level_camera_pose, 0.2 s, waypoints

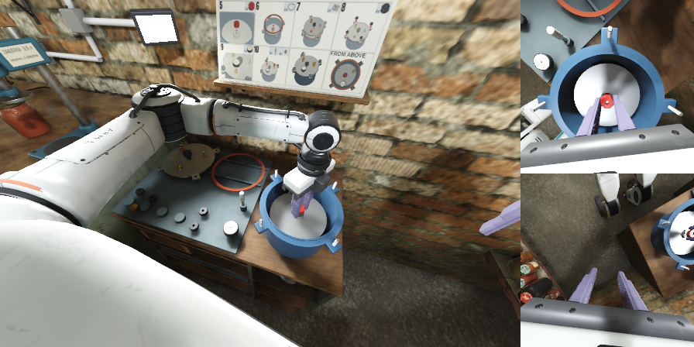R 412 278 115, 0 100 0, -57 0 82, 50. L 116 438 280, 1 100 -1, 77 0 63, 29. Base. Head 25 46. Camera 564, 0 72 69, 100 0 0
R603569279500600500443500582050 L529609320501600499577500563029 B500500500 E500500

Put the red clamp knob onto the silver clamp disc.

L529610321500600500599500517016
